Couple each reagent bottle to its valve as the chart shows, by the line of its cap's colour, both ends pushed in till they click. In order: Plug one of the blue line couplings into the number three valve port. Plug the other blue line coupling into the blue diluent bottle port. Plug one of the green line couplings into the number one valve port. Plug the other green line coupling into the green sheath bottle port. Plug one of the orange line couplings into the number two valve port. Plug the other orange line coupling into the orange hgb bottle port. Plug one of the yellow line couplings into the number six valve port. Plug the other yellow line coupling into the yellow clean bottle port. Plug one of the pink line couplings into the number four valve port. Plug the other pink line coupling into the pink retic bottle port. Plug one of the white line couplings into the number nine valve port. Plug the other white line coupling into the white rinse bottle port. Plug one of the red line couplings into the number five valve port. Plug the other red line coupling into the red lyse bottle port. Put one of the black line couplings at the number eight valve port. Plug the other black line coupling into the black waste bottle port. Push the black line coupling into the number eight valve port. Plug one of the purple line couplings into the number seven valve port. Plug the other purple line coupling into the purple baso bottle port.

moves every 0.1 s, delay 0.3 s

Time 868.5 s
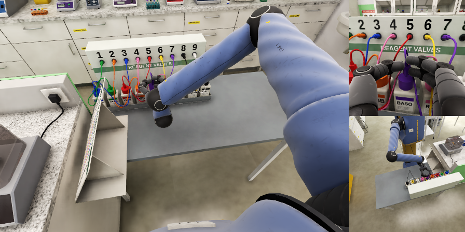C550 R474635423476498597597504524005t500483659i515506661m485514661e573557386

R499499501
R499500500t500515491i500487492m500487493
R499501499t500517490i500486491m500486492
R499501498t500518489i500484490m500484491
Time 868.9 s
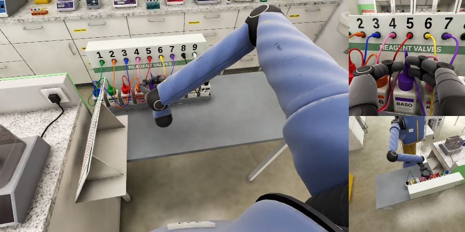C550 R474635424476498597597504524004t500483659i515506661m485514661e572556387

R499502497
R500503497t500518489
R500504497
hold
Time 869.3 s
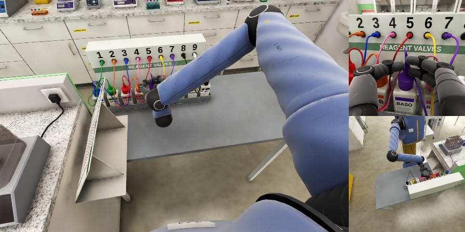C550 R474636424476498597597504524004t500484658i515506661m485514660e572557387

R499505498
R499506499
R500506499
R499508499499500500500
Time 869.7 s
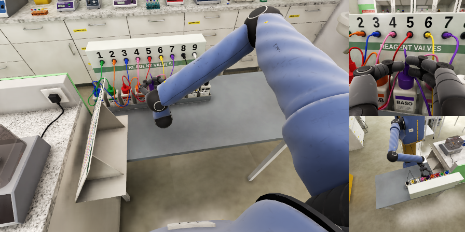C550 R474636424476498597597504524004t500484659i515506661m485514661e571557387

R499509499499500499500
R499510499501500495500
R498511498503500491500
R498510498502500493500
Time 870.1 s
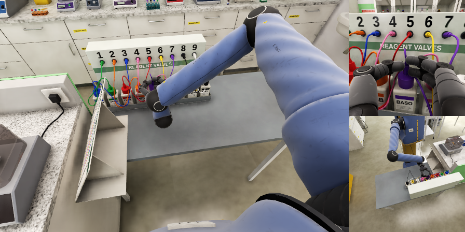C550 R473637424476498597597504524004t500484659i515506661m485514661e570557388

hold
R500506499
R500503499
R500501499
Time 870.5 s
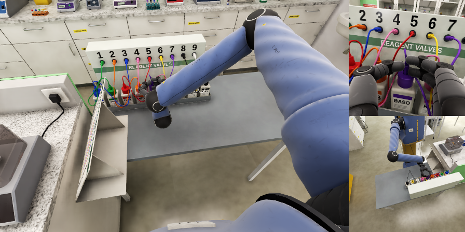C550 R473638424476499597597493524004t500484659i515506661m485513660e570559388

hold
hold
Rt500516490i500487491m500487493
R499501499t500506495i500499495m500496496
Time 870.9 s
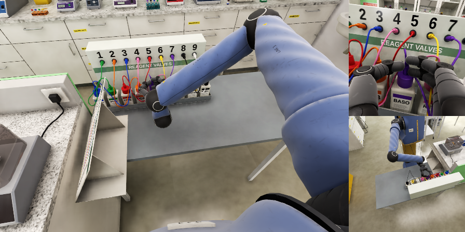C550 R473637424476499597597493524003t500484659i515506661m485513660e571559387

Rt500495499i500512499m500507499
Rt500491500i500515499m500510500
Rt500490501i500517500m500511501
Ri500510501m500510502
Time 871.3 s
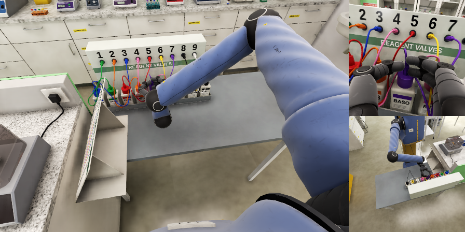C550 R473637424476499597597493524005t500484658i515508660m485514660e571559387

Rt500498501i500504501m500510502
R500499498
Rt500501500
hold
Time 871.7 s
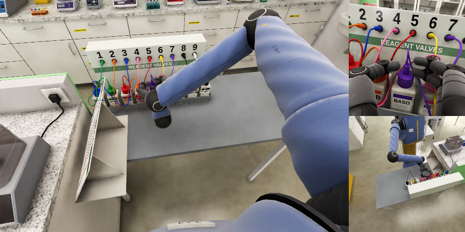C550 R473638424476499597597493524028t500474659i515524660m485524660e571559387

R500499497m500502501
R500498496
R501497493m500500501
R502496488
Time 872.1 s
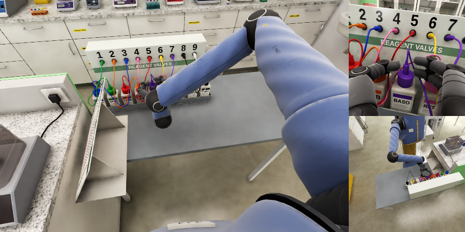C550 R473638423476499597597494524028t500475659i515524660m485527660e572559386

R503492485499500500500m500497500
R503486483496500499500m500497499
R503479485493500498500m500497499
R502471487489501498500
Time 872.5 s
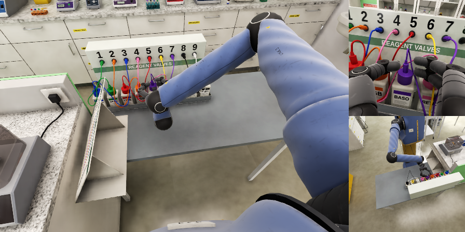C550 R474636419476500597597494524028t500475659i515524660m485527661e576562386

R502465492487500501500
R502463497485499506500e549498486
R500466500487498509500e541490487
R499476501491498510500e522468495
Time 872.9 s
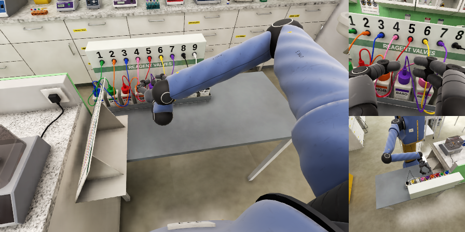C550 R476627415478513597597495523027t500475659i515524660m485524660e590565383

R496481501494498510500e504444503
R495481501494498509500e499431504
R497482502494498509500e505432499
R500482504494499510500e514444492
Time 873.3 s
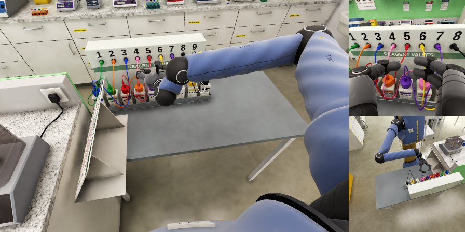C550 R477615416474526593597512523027t500475659i515524660m485524660e608568376

R501481507492498512500e528462485
R501477509490497515500e536475481
R501474510490497517500e538487479
R500469512489496521500
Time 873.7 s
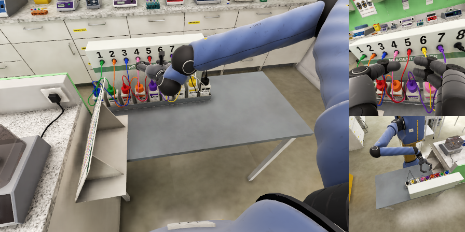C550 R477609419468529590593529523027t500475659i515524660m485524660e612544375

R500465516487494526500
R502463517487493528500
R502465516487493526500e539512474
R500473512488494522500e528507480
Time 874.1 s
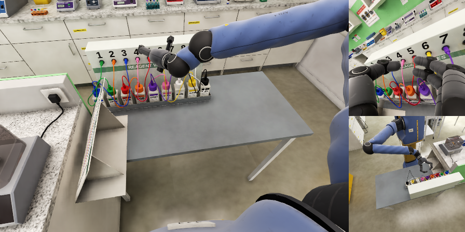C550 R477596426453532582575563519027t500475659i515524660m485524660e631538364

R497480508489496517500e518506487
R495488503489498512500
R493494498489498509500
R492496497490499507500
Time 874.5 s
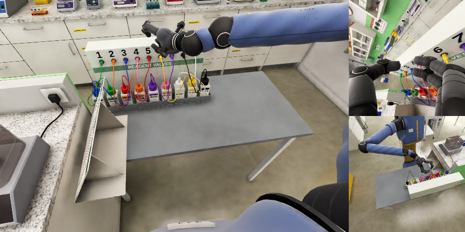C550 R477585431438528574551585510027t500475659i515524660m485524660e640539357

R493497496491499506500
R492498495493499507500
R492498495494499508500
R492498496494499508500
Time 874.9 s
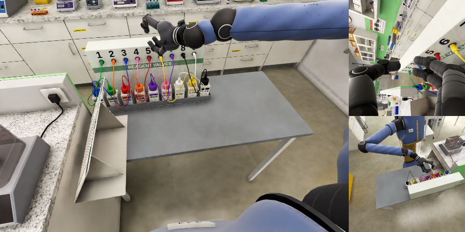C550 R474582431433530568539592497027t500475659i515524660m485524660e641539356

R492499496496498508500
R491499495497498509500
R492498495498498509500
R492498495499498508500e502512499
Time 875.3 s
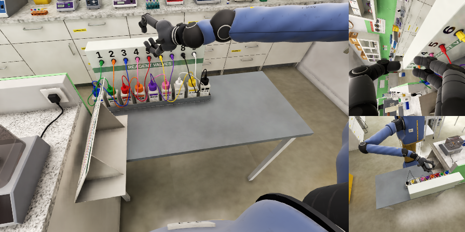C550 R470582429428528563526596488027t500475659i515524660m485524660e641542357

R492498495501498508500e503513499
R492499495502498508500
R492499495502498507500
R489499491499498505500
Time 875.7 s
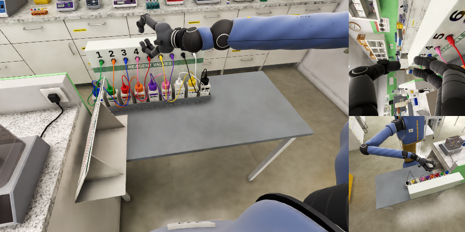C550 R467582428424521561516598486027t500475659i515524660m485524660e641546357

R486496488496498502500
R483494482491499500500
R480492478485500499500
R479492475482500499500e483471510
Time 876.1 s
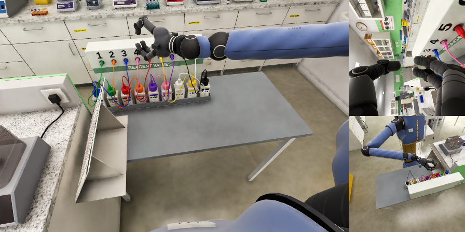C550 R463582425420514559507599486027t500475659i515524660m485524660e640552358

R479491475480500500500e481470510
R479491475479501502500
R478491474479501504500
R478493474479502507500
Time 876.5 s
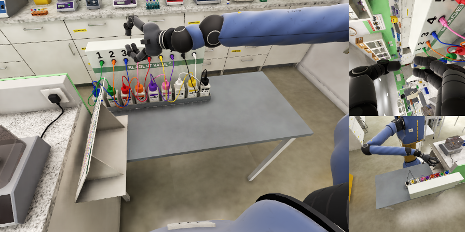C550 R453579414420529552506591460027t500475659i515524660m485524660e632540363

R478492474480503510500
R479493473480505511500e485499508
R480494473479508510500e483497509
R482494471479510508500e478505512
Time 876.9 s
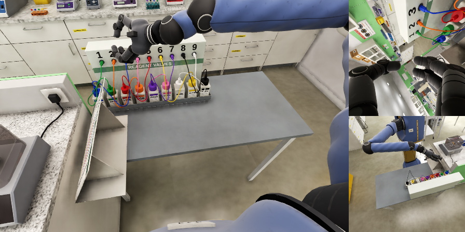C550 R445576405418534546497577436027t500475659i515524660m485524660e626536367

R485495470478512505500e473506514
R488495472477512503500e468490513
R489495473476512501500e466472510
R490495473476512500500e465464507
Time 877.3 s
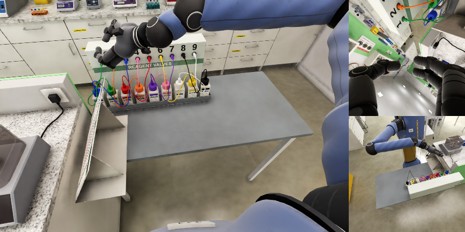C550 R437575393419537545477551417027t500475659i515524660m485524660e617536372

R489496470474513501500e467465505
R489497469472513501500e470468503
R492500470473513500500e473472501
R496504472474514498500e475477501
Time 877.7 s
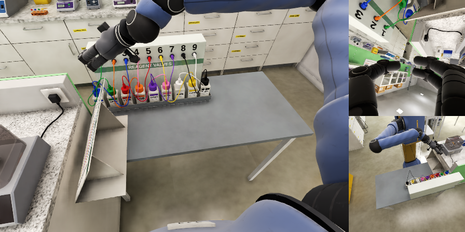C550 R433573381425550543459517410027t500475659i515524660m485524660e602527377

R501509475476515495500e475477500
R504513478478515492500e476479500
R507517480478515491500e479486500
R509518481478514491500e485494501
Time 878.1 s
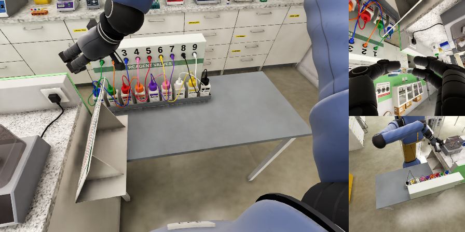C550 R431576367434568534439478424027t500475659i515524660m485524660e586512378

R510520482478513492500e492504503
R510520482478513494500e501512505
R510520482478512497500e508521505
R510520483478511499500e515528505
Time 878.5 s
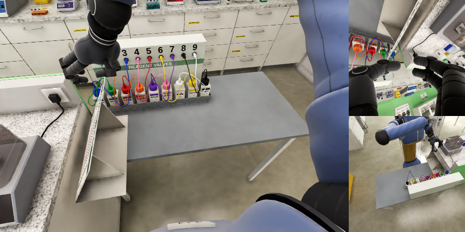C550 R435585359449583521422465449027t500475659i515524660m485524660e579508379

R508521483480510500500
R505522486484508501500
R498522489489505502500
R494521492493503502500
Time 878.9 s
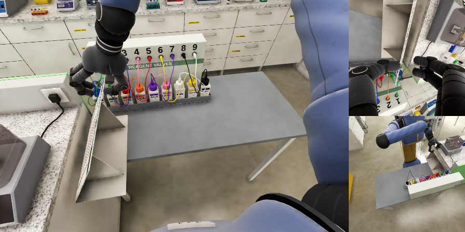C550 R440594351452588502414454477027t500475659i515524660m485524660e582518381

R491518495
R491514497499500500500
R495507498
hold
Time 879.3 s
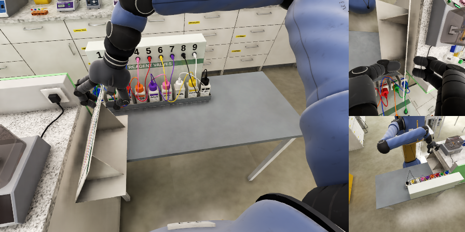C550 R438603347450587494414450488027t500475659i515524660m485524660e584527382

R500499498
hold
hold
R497501498
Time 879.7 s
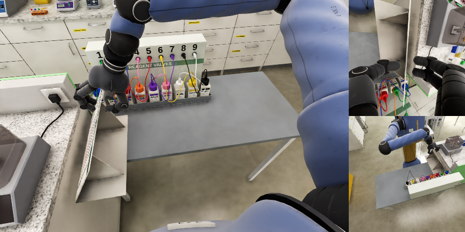C550 R437606347450587494414450488027t500475659i515524660m485524660e582531383

R497503498
R498502499
R499500499
hold
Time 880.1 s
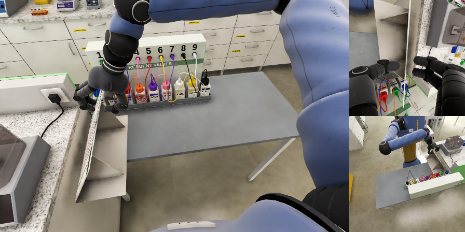C550 R436607347450587494414450488027t500475659i515524660m485524660e581531384

hold
R497502498t500498500i500502500m500502500
R496505498e498502500
R494508498
R492511498
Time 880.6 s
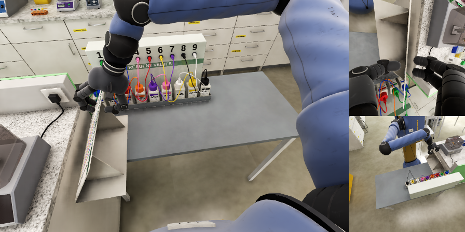C550 R436608347450587494414450488027t500474659i515524660m485524660e580532384

R491514498
R491514498
R491513497
R492512497
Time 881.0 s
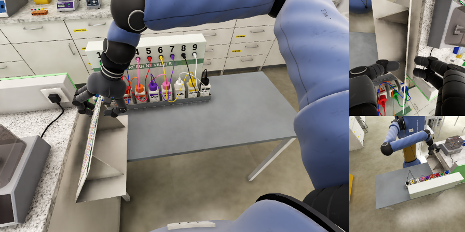C550 R433613347451587494414450488030t500473659i515525661m485526660e577534385

R494508498
R496504498
R498502498
hold
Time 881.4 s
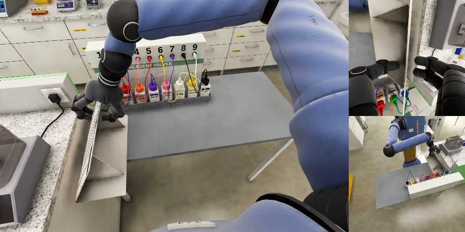C550 R430618346450587494414450488030t500473659i515526661m485526660e574538386

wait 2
Rt500506500i500494500m500495500
hold
Rm500495500
Rt500503500i500494500m500495500
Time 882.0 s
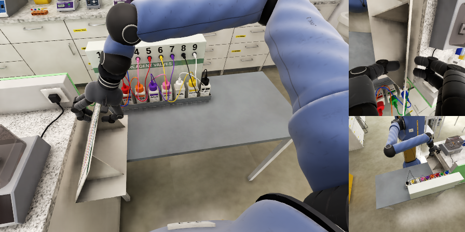C550 R429619346450587494414450488030t500473659i515526661m485526660e573539386

Rt500502500i500494500m500495500
Rt500502500m500495500
Rt500503500i500494500m500495500
Rt500504500i500494500m500495500
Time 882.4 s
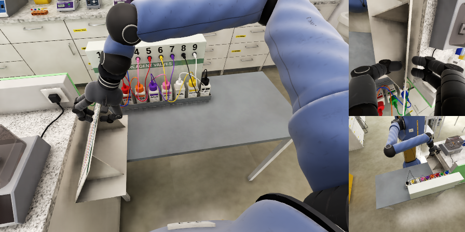C550 R429619346450587494414450488018t500479659i515518661m485519660e573539386

Rt500504500i500494500m500495500
Rt500504500i500494500m500495500
Rt500504500m500495500
Rt500505500i500499499m500495500
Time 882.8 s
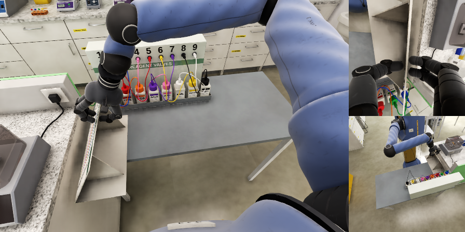C550 R429619346450587494414450488008t500482659i515511661m485514660e573539386

Rt500505500i500500499
Rt500502498i500496497m500498498
Rt500505495i500492496m500495496
Rt500509493i500488494m500491494
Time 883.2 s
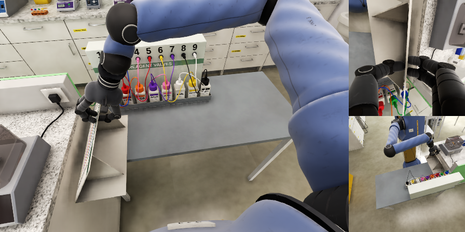C550 R429619346450587494414450488000t500486659i515509661m485509661e573539386

Rt500510493
Rt500511494m500491496
Ri500490495
hold
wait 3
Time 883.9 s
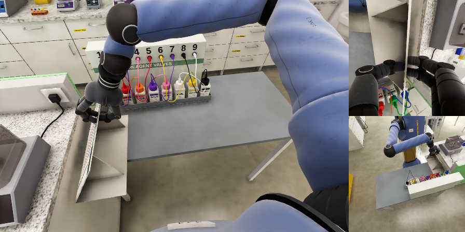C550 R429619346450587494414450488000t500487658i515507660m485507660e573539386

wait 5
R499498499
R499497499500500501500
R499495498500500503500
R500493498500500504500
R502491498499499504500
R504490496499499505500
R507490494499499505500e524505496
R511491492500498504500
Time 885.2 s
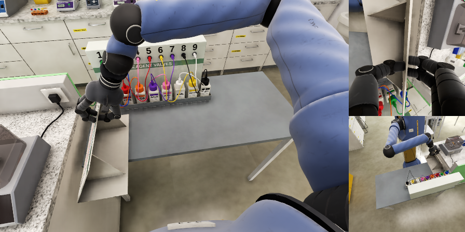C550 R429618346447585494416447488000t500487658i515507660m485507660e576541386

R516493490500497503500
R519496490499496502500
R520498492499493501500
R521498495500491500500
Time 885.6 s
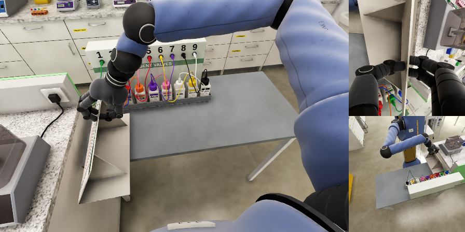C550 R434614343442581492420441486000t500487659i515507661m485507660e587542384

R521499498500489500500t500511493m500491494
R519499501500487500500
R518499505499486500500e524502492
R518498507499485500500e521499492
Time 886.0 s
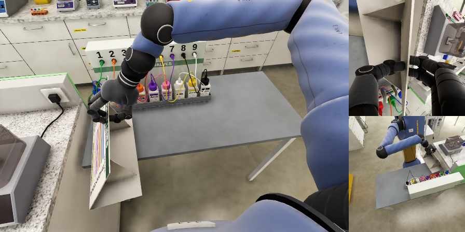C550 R442613341442580486423440479000t500487659i515507661m485507660e595544381

R517498508500484500500e517498494
R517499508500484500500
R517499508500484499500
R517499507500484499500
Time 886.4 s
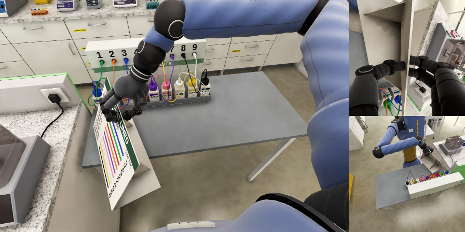C550 R451613342446580474429440464000t500487659i515507661m485507660e604544378

R516498507500485500500
R517498507500485499500
R517499507500484499500
R517499507500484499500e496486500
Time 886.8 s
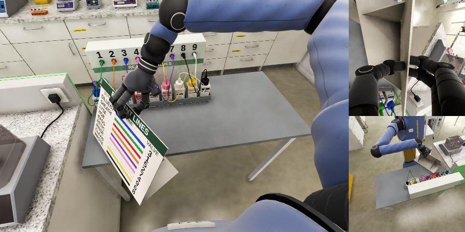C550 R459614346454580462440440447000t500487659i515507661m485507660e608542377

R517498507500484499500
R516498507500484499500
R516499507500484499500
R517499507500484499500
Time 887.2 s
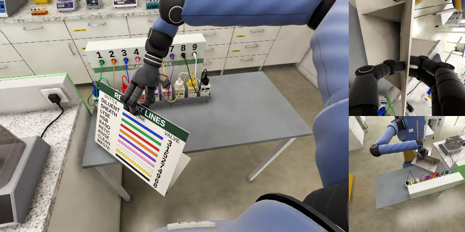C550 R468613350466580451456440433000t500487659i515507661m485507660e607536376

R517498508501485499500e488480501
R517498508501485499500e486472500
R516498510500486499500e484464498
R516499513500488499500e484469498
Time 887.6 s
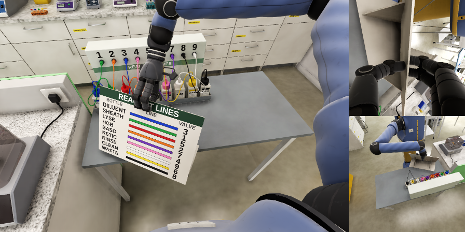C550 R477613353478580444474440424000t500487659i515507661m485507660e603529377

R516499516501490499500e485471497
R515498519501492499500e483469496
R515498522500493499500e485473496
R515498523500494499500e483474496
